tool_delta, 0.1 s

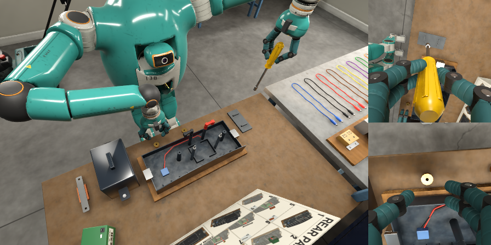R -76 648 370, 2 100 1, 89 -3 45, 39, tips 0 -29 146, 12 27 147, -12 27 147. L 331 378 534, 0 100 0, 61 0 -79, 13, tips 0 16 145, 12 -12 145, -12 -16 146. Base. Camera 742, 5 83 55, 100 -6 0

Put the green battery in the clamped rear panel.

R484482455500500505537t500479500i500521500m500521500 L500500500500500500487t500481491i500512495m500519492 B500500500
